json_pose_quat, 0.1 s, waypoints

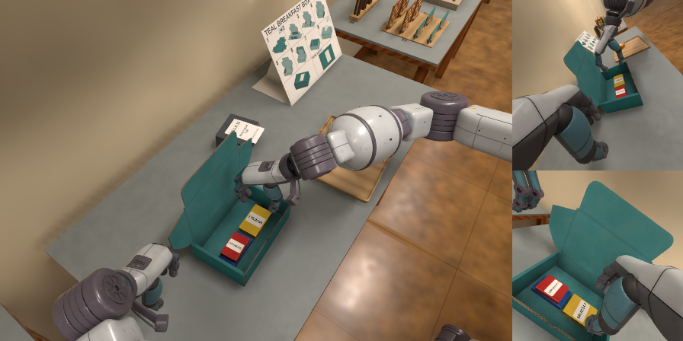R 731 136 130, 0 1 -100, 96 28 0, 60, tips 22 18 154, 30 98 155, 6 98 155. L 711 459 176, 0 -1 -100, -54 84 0, 49, tips 21 -24 153, 30 -93 155, 6 -93 155. Base. Camera 375 534 942, 42 -45 -79, -73 -68 1
{"right": {"position": [0.731, 0.136, 0.130], "rotation": [0.002, -0.599, -0.800, -0.004], "gripper": 0.060, "thumb": [0.022, 0.018, 0.154], "index": [0.030, 0.098, 0.155], "middle": [0.006, 0.098, 0.155]}, "left": {"position": [0.711, 0.459, 0.176], "rotation": [0.002, 0.282, -0.959, 0.002], "gripper": 0.049, "thumb": [0.021, -0.024, 0.153], "index": [0.030, -0.093, 0.155], "middle": [0.006, -0.093, 0.155]}, "base": [0.000, 0.000, 0.000]}

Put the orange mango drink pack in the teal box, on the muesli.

{"right": {"position": [0.741, 0.057, 0.134], "rotation": [0.000, -0.594, -0.804, -0.003], "gripper": 0.061, "index": [0.030, 0.099, 0.155], "middle": [0.006, 0.099, 0.154]}, "left": {"position": [0.710, 0.460, 0.174], "rotation": [-0.004, 0.280, -0.960, 0.001], "index": [0.030, -0.094, 0.155]}, "base": [0.000, 0.000, 0.001]}
